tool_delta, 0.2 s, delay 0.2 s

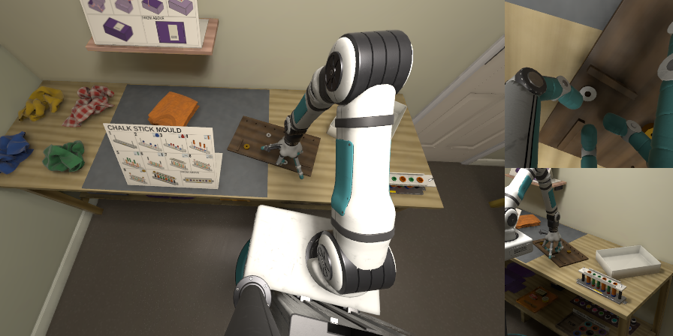R 157 841 458, 0 100 0, 67 0 75, 31, tips 0 -24 133, 111 -36 131, 14 19 132, -14 19 133, -113 -36 129. Base. Head 12 64. Camera 895, 0 90 44, 100 0 0

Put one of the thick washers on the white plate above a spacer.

R499500511500500500501t500499500i502499498m500500500r500500500l500500500 E500500
